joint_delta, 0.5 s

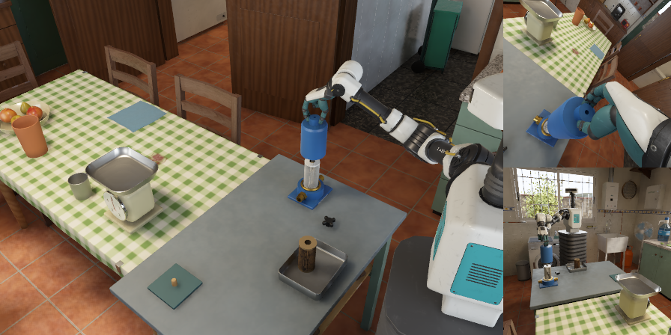R joints 31 57 85 49 -82 8, 500 -581 361, 0 0 -100, 97 -23 0, 28, tips 16 25 124, 23 68 125, 7 67 125, -10 43 56, -22 41 51. Torso joints 452. Base. Camera 170 765 1258, 31 -71 -63, -93 -37 -3

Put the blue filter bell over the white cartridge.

R403462462475625487485t506541481i497477492m499481491r500499500l500500500 B500500500
